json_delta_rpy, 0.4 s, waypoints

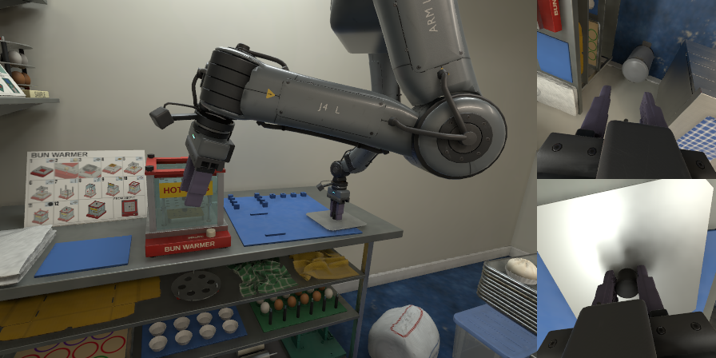R 128 -561 32, 0 0 -100, -72 69 0, 29. L 295 226 319, 35 0 -94, -70 66 -26, 42. Base. Camera -27 654 482, 36 -90 -25, -93 -38 5

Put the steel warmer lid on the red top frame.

{"right": {"position": {"x": 9.8, "y": 7.3, "z": 24.0}, "rotation": {"roll": 0.0, "pitch": -0.2, "yaw": -0.1}, "grip": 0.02}, "left": {"position": {"x": 0.2, "y": 0.2, "z": 0.1}}, "base": {"forward": 0.0, "left": 0.1, "turn_left": 0.0}}
